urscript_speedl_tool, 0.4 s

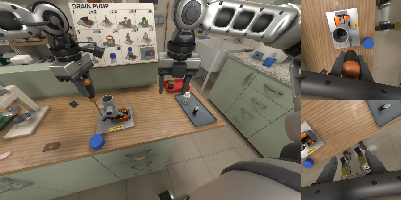R 77 221 279, 0 100 0, 100 0 -7, 66. L -231 235 295, 2 100 0, -9 0 -100, 29. Base. Head -20 44. Camera 473, 0 69 72, 100 0 0

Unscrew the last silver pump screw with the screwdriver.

speedl(in_tool([0.000, 0.000, 0.000, 0.00, 0.00, 0.00]), a=5) # right
rq_move(102) # right
speedl(in_tool([0.001, 0.002, 0.006, -0.05, -0.01, 2.24]), a=5) # left
rq_move(255) # left
set_base([0.000, 0.000, 0.000])
set_head([0.00, 0.00])
